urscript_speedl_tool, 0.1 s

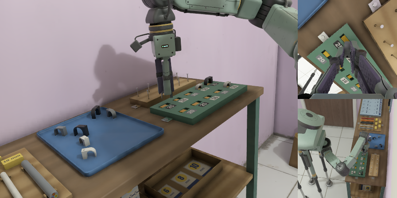R 25 200 642, -1 100 0, -10 0 99, 12. Base. Camera 268, -4 33 94, 99 13 0

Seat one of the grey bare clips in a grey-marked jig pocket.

speedl(in_tool([-0.277, 0.033, 0.000, 0.01, -0.01, -1.08]), a=5)
rq_move(241)
set_base([0.000, 0.000, 0.00])
